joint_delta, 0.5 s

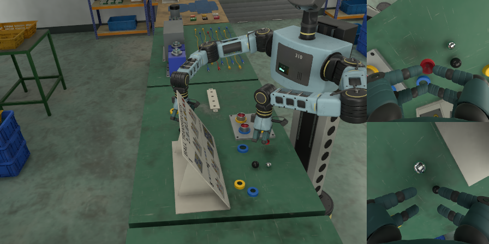R joints 78 35 -81 73 81 -90 9, 563 -207 49, -2 1 -100, 88 47 -1, 33, tips 19 -25 109, 19 24 109, -19 24 109, -19 -24 109. L joints 97 47 -103 121 -91 81 110, 394 139 72, 1 1 -100, 81 58 1, 15, tips 19 15 109, 19 -16 109, -19 -5 107, -19 5 107. Torso joints 687. Base. Camera 1149 908 889, -38 -74 -56, -87 50 -6

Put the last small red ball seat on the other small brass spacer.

R489443498371480533458500t500500501i500500500m500500500r500500500 L484275526529500494771485t500493495i500512492m500508494r500492494 B500500500
